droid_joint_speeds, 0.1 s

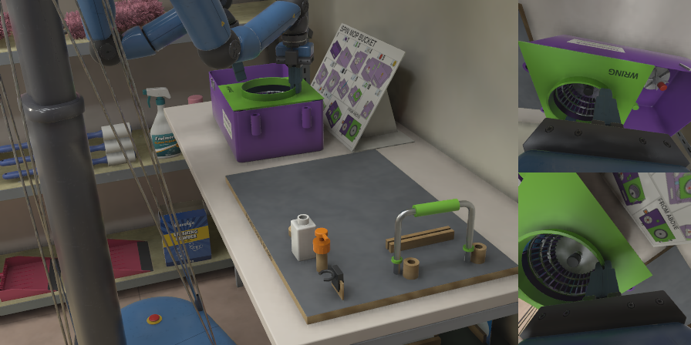R joints -22 21 82 0 -103 161, 529 -36 971, 0 1 -100, 65 -76 -1, 3. L joints -21 -2 117 0 -103 0, 426 85 1001, 19 -7 -98, 35 94 0, 0. Torso joints 820. Base. Camera -422 -1358 1487, 47 77 -43, 84 -55 -6

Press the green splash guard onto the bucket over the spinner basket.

[0.00, 0.00, 0.00, 0.00, 0.00, 0.00, 1.00, -0.01, -0.02, -0.01, 0.00, 0.02, 0.01, 1.00, 0.000, 0.000, 0.000, 0.00]
